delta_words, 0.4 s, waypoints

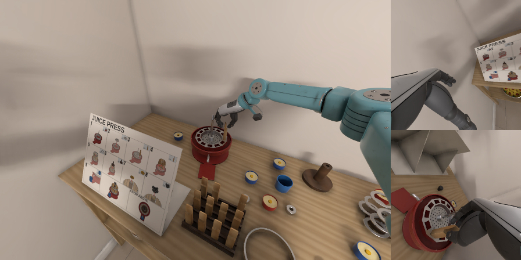R 133 405 569, 5 97 22, -96 -2 29, 18, tips 15 30 124, 21 64 125, 4 64 125. L -493 161 137, 0 100 0, 34 0 -94, 96, tips 15 12 123, 21 -106 124, 4 -106 125. Base. Head -20 37. Camera 1429, 0 60 80, 100 0 0

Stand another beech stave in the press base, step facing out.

R up 14 open 1t500500500i500501500m500500500 L right 0 tipaway 0 B500500500 E500500
